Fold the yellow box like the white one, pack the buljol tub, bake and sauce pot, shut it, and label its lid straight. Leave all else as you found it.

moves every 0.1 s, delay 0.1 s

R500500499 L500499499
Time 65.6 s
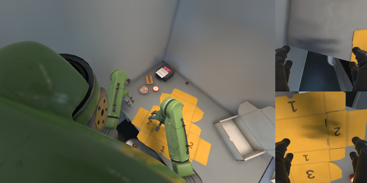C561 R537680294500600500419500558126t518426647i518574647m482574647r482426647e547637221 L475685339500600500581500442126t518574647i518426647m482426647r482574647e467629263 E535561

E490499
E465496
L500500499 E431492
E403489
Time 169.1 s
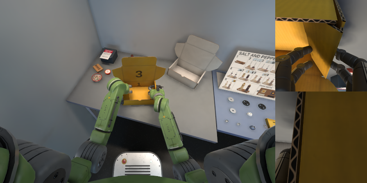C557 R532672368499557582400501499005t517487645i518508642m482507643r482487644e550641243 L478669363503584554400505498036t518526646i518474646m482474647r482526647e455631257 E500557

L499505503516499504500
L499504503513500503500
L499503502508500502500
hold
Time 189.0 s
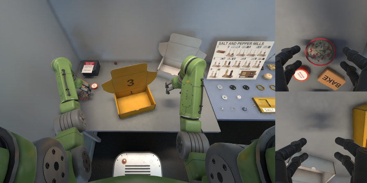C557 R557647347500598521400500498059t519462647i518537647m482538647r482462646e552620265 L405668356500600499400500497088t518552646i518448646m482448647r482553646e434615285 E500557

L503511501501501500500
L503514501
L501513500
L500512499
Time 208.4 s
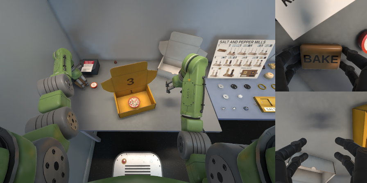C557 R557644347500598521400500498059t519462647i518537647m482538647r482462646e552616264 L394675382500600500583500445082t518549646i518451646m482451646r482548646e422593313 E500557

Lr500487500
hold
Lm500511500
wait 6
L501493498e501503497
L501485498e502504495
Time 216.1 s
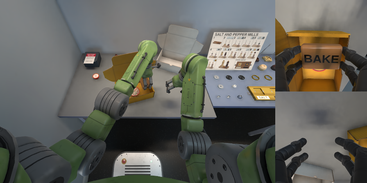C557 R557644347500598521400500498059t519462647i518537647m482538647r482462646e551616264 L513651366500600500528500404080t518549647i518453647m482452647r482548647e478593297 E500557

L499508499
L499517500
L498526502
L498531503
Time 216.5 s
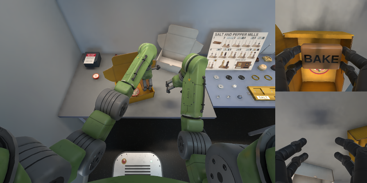C557 R557644347500598521400500498059t519462647i518537647m482538647r482462646e551616265 L513656366500600500528500404080t518549647i518453647m482452647r482548647e478595297 E500557

L498535502
L498533502
L498523501
L498512500
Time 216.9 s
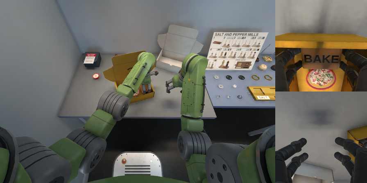C557 R557644347500598521400500498059t519462647i518537647m482538647r482462646e551616264 L512671367500600499528499404080t518549647i518453647m482452647r482548647e478601298 E500557

L499506500
L499505500
L499503499
hold
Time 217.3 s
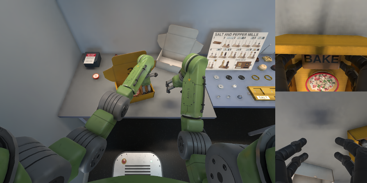C557 R557644347500598521400500498059t519462647i518537647m482538647r482462646e551616264 L512674368500600500528500404080t518549647i518453647m482452647r482548647e478602299 E500557

hold
Lt500496500i500508500m500508500r500490500
Lt500499500i500503500m500503500r500497500
Lt500501500i500499500m500499500r500501500
Lt500501500i500499500m500499500r500501500
Lt500502500i500498500m500498500r500502500
Lt500503500i500498500m500498500r500502500
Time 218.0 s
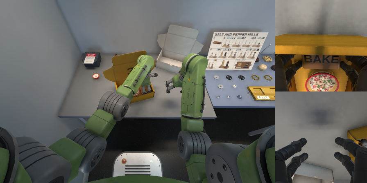C557 R557644347500598521400500498059t519462647i518537647m482538647r482462646e551616264 L512674368500600500528500404084t518551647i518451647m482451647r482550647e478603299 E500557

Lt500503500i500497500m500497500r500503500
Li500497500m500497500
hold
hold
Li500499500
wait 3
L499498499
L500492498
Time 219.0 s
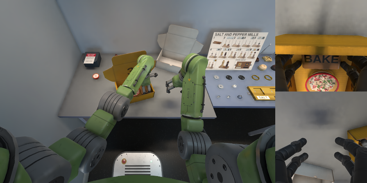C557 R557644347500598521400500498059t519462647i518537647m482538647r482462646e551616264 L512674368500600500528500404090t518553647i518447647m482447647r482553647e478603299 E500557

L500484497
L500471496
L499460494
L491457490
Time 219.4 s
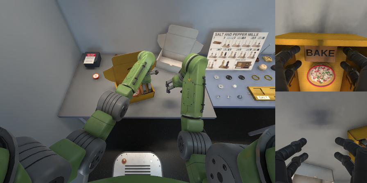C557 R557644347499598521400500498059t519462647i518537647m482538647r482462646e551616264 L512665367500600500528500404090t518553647i518447647m482447647r482553647e478600298 E500557

L480460486
L463474480
L449489476
L442497475
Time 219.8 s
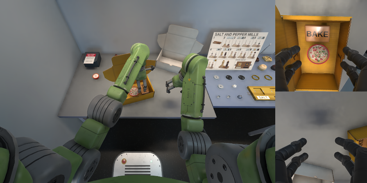C557 R557644347499598521400500498059t519462647i518537647m482538647r482462646e551616264 L501651360501600501528501404090t518553647i518447647m482447647r482553647e472596291 E500557

Re500499501 L442499477499501501500e473514475
L443500480499502501500
L443501483499503501500
L444502485499504501500
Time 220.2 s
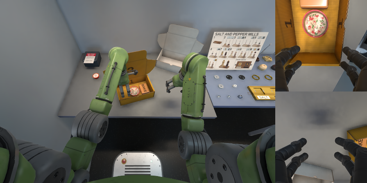C557 R557643347499598521400500498059t519462647i518537647m482538647r482462646e552615265 L477650352501600501526501403090t518553647i518447647m482447647r482553647e460601278 E500557

L444503484499505501500
L443503484499505500500
L443502485499504501500
L444503491500505501500
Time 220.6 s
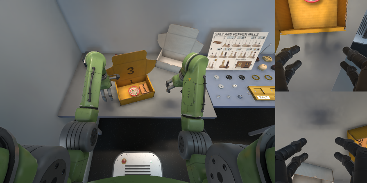C557 R557643347499598521400500498059t519462647i518537647m482538647r482462646e552615265 L452651346501600500519500402090t518553647i518447647m482447647r482553647e452603270 E500557

L445505501500506502500
L450509520500509503500
L456512537500512505500
L462513548501514506500
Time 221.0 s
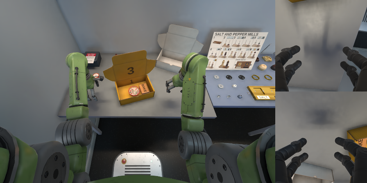C557 R557643348500598521400500498059t519462647i518537647m482538647r482462646e552615265 L430654350499600500508500400090t518553647i518447647m482447647r482553647e446606274 E500557

L467512552502514506500
L477510554502516506500
L488509556503519506500
L499507556503521506500
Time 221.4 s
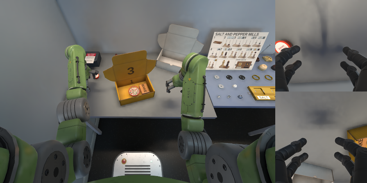C557 R557643347500598521400500498059t519462647i518537647m482538647r482462646e552615264 L417660372491600501485500401090t518553647i518447647m482447647r482553647e440605294 E500557

L506506555502521505500
L508505550502519505500
L507504541503516504500
L505501523503510503500
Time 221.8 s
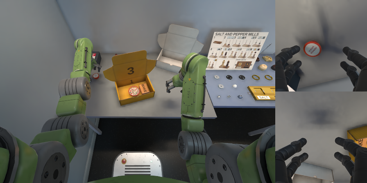C557 R557643347500598521400500498059t519462647i518537647m482538647r482462646e552615264 L418663395486599505458499409090t518553647i518447647m482447647r482553647e439596313 E500557

L503499508
Le500509502
L501498499501500500500
hold
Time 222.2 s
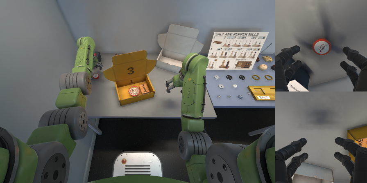C557 R557643347500598521400500498059t519462647i518537647m482538647r482462646e552615264 L419663399484598508452500412090t518553647i518447647m482447647r482553647e440593318 E500557

Lt500497500i500503500m500503500r500497500e500490502
L501504498t500491500i500508500m500508500r500492500
L501507497t500488500i500512500m500512500r500488500
L501509496i500512500m500512500r500488500
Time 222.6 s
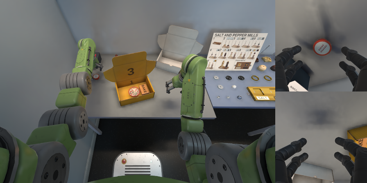C557 R557645347500598521400500498059t519462647i518537647m482538647r482462646e552616264 L419666399485598508452500412080t518548647i518452647m482452647r482548647e440593318 E500557

L501505499t500494500i500512500m500512500r500488500
L501504499t500496500i500505500m500505500r500495500
L500504498t500496500i500505500m500505500r500495500
L500505498t500496500
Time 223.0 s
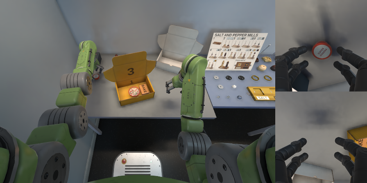C557 R557645347500598521400500498059t519462647i518537647m482538647r482462646e552616264 L420669399485598508452500412060t518539647i518463647m482463647r482537647e440594318 E500557

L500504498t500499500i500501500m500501500r500499500
L500504498t500495499i500507499m500507499r500493499
L500504498t500497500i500501500m500501500r500499500
L500504499t500496499i500505499m500505499r500495499
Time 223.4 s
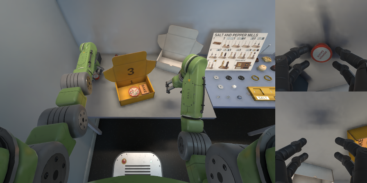C557 R557645347500598521400500498059t519462647i518537647m482538647r482462646e552616264 L419672399485598508452500412051t518535647i518468646m482468646r482533646e440594318 E500557

L501505498t501500500i500498500m500498500r500502500
L501504498t500501500
L501504498
L500503498
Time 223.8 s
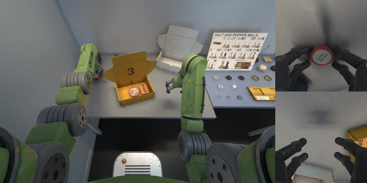C557 R557645347500598521400500498059t519462647i518537647m482538647r482462646e552616264 L420674399485598508452500412051t519534646i518467646m482467646r482533646e440594319 E500557

L500502498
hold
L500500497
Li500499501
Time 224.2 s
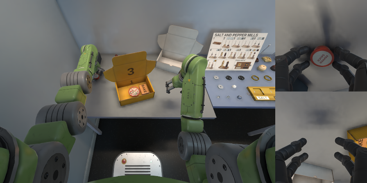C557 R557645347500598521400500498059t519462647i518537647m482538647r482462646e552616264 L419675399485598508452500412052t518534647i518467646m482467646r482534646e440594319 E500557

Li500499501
Lt500497500i500502501m500502501r500498501
Lt500495500i500505500m500504500r500496500
Lt500495500m500505500r500495500
Lt500495500i500505500m500505500r500495500
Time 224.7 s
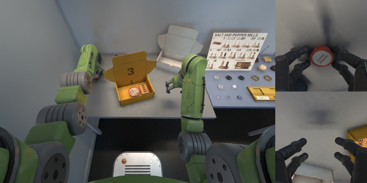C557 R557645347500598521400500498059t519462647i518537647m482538647r482462646e552616264 L419675399485598509452500412047t518531647i518468647m482469647r482531647e440594319 E500557

Lt500495500i500505500m500505500r500495500
Lt500495500i500505500m500505500r500495500
Lt500495500i500505500m500505500r500495500
Lt500495500i500505500m500505500r500495500
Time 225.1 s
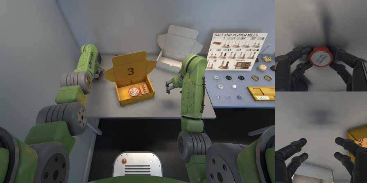C557 R557645347500598521400500498059t519462647i518537647m482538647r482462646e552616264 L419675399485598509452500412037t518525647i518472646m482475646r482526646e440594319 E500557

Lt500499500i500505500m500499500r500495500
Lt500501500i500505500m500499500r500499500
Lt500496499i500504499m500506499r500496499
L500501498t500492497i500509497m500512497r500491497
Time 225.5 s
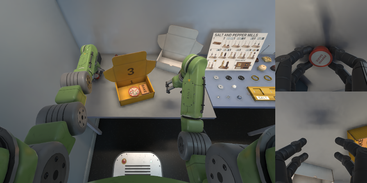C557 R557645347500598521400500498059t519462647i518537647m482538647r482462646e552616264 L419675399485598508452500412034t518525647i518474647m482474647r482523647e440594319 E500557

Lt500488496i500513496m500515495r500487495
Lt500490497m500513496r500487496
hold
hold
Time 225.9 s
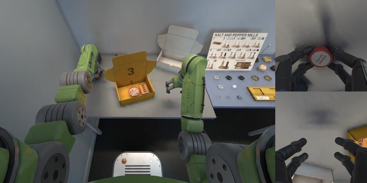C557 R557645347500598521400500498059t519462647i518537647m482538647r482462646e552616264 L419675399485598508452500412030t519522646i518476646m482478646r482521646e440594320 E500557

Li500512497r500489497
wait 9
L500494497
L500486497
L500470499
L501457497e501496497
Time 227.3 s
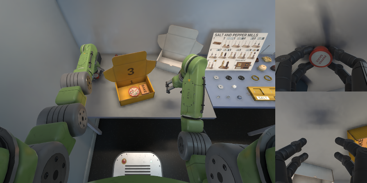C557 R557645347500598521400500498059t519462647i518537647m482538647r482462646e552616264 L419673399485598508452500412030t519522646i518476646m482478646r482521646e440594318 E500557

L501450490500499500500
L501450480500497500500
L500459464499494500500
L500468451499492500500
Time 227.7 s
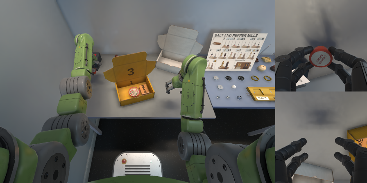C557 R557645347500598521400500498059t519462647i518537647m482538647r482462646e552616263 L419654395484598509454500411030t519522646i518476646m482478646r482521646e441596313 E500557

L500474444499492500500
L500475444499492500500
L501478450499492499500
L501482459498493499500
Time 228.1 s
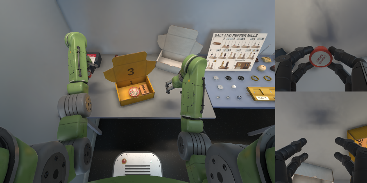C557 R557645347500598521400500498059t519462647i518537647m482538647r482462646e552616264 L419642373483598507464501407030t519522646i518476646m482478646r482521646e442601295 E500557

L500489476
hold
Lt500493498i500510497m500510497r500491497
Lt500494499i500508498m500508498r500493498
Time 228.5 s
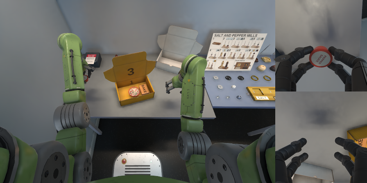C557 R557645347500598521400500498059t519462647i518537647m482538647r482462646e552616265 L419637362484598505470500405030t519522646i518476646m482478646r482521646e443600287 E500557

hold
hold
L501499497
L502500498
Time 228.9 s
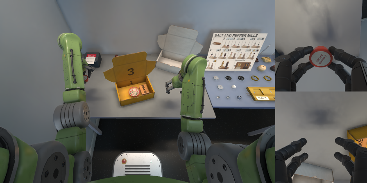C557 R557645347500598521400500498059t519462647i518537647m482538647r482462646e552616264 L419637362484599505470500405031t519523647i518476646m482477646r482522646e443599287 E500557

hold
hold
hold
L500499498
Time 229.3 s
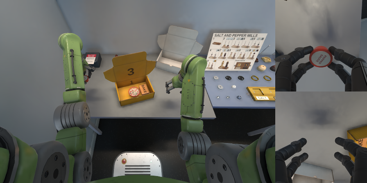C557 R557645347500598521400500498059t519462647i518537647m482538647r482462646e552616264 L420637362484599505470500405031t519523647i518476646m482477646r482522646e443600287 E500557

B500496504
B501486517
B503471536
B505458551
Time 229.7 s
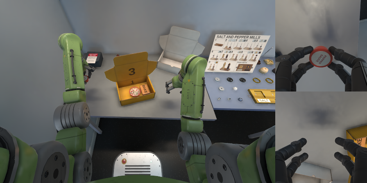C557 R558645347500598521400501498059t519462647i518537647m482538647r482462646e553616263 L421637362484599505470500405031t519523647i518476646m482477646r482522646e445600288 E500557

B507450560
B507448563
B507451560
B505459550
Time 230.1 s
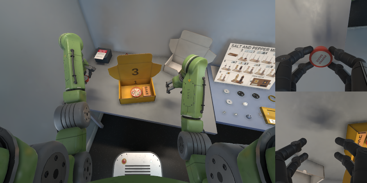C557 R557645348499598521400500498059t519462647i518537647m482538647r482462646e549616263 L420637362483598505470499405031t519523647i518476646m482477646r482522646e441599288 E500557

B504472535
B502488516
hold
hold
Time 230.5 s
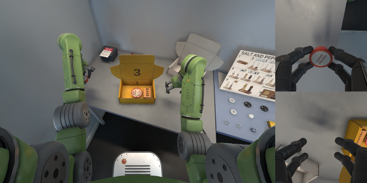C557 R556646347499598521400500498059t519462647i518537647m482538647r482462646e550616264 L418637362483599505470499405031t519523647i518476646m482477646r482522646e441600286 E500557

hold
hold
hold
hold
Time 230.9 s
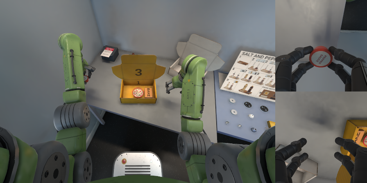C557 R558645347500598521400500498059t519462647i518537647m482538647r482462646e552616264 L420637362484599505470500405031t519523647i518476646m482477646r482522646e444600287 E500557

hold
hold
hold
L513502498500498500500
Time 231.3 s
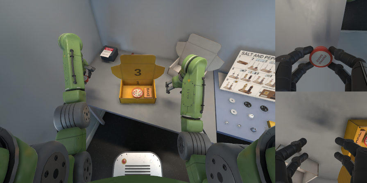C557 R557645347500598521400500498059t519462647i518537647m482538647r482462646e552616264 L420637362484599505470499405031t519523647i518476646m482477646r482522646e443600287 E500557

L529506497500496500500
L543509497500494500500
L551511496500493500500
L555511496501493500500t499493497i501508498m501508498r501492498
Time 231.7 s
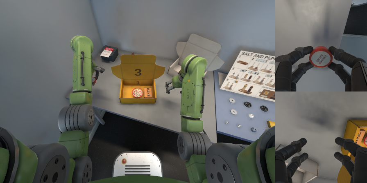C557 R557645347500598521400500498059t519462647i518537647m482538647r482462646e552616264 L433640361483599503477499403031t519523647i518476646m482477646r482522646e448600285 E500557

L555512495500493500500t499492497i501510497m501510497r501491497
L553512495500493500500t500491497i501511497m501511497r501489497
L553512496500493499500t500490497i501512497m501512497r501489497e519501502
L553512496500492499500i501512497m501512497r501489497e519501504
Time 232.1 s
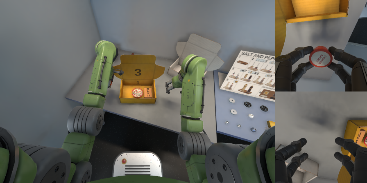C557 R557645347500598521400500498059t519462647i518537647m482538647r482462646e552616264 L457646359482598502487500401030t518522646i518476646m482477646r482521646e456600283 E500557

L552512496500493499500i501512497m501512497r501489497e519499505
L547510496501494499500i501512497m501512497r501489497e518498505
L538508497501495499500e515498505
L522504498500497499500e509499504
